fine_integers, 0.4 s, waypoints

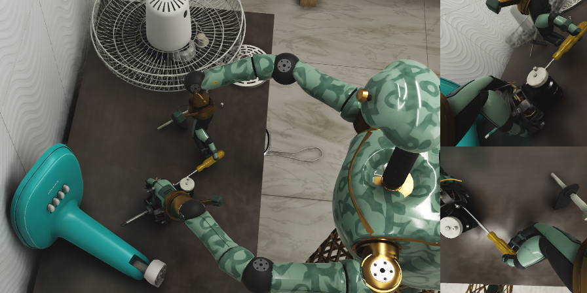R 426 -169 45, -55 70 -45, 33 -31 -89, 12, tips 13 26 104, 18 50 105, 4 50 105. L 531 -37 49, 13 -11 -99, -68 72 -17, 71, tips 4 1 103, 19 -84 106, 4 -81 105. Camera 373 714 1615, 2 -50 -86, -100 -9 3
42578,-16895,4468,-19195,-7427,3728,1156,1347,2599,10435,1796,5014,10522,376,5015,10476,53102,-3662,4855,-11255,28314,-2279,7057,359,60,10348,1897,-8430,10568,367,-8085,10525

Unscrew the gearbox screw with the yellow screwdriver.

42352,-17018,4604,-19193,-7420,3733,0,1446,3798,10135,1702,4156,10261,376,4815,10476,53044,-3741,4416,-11213,28343,-2361,5588,1461,-4727,9356,1698,-5363,10748,346,-6369,10376
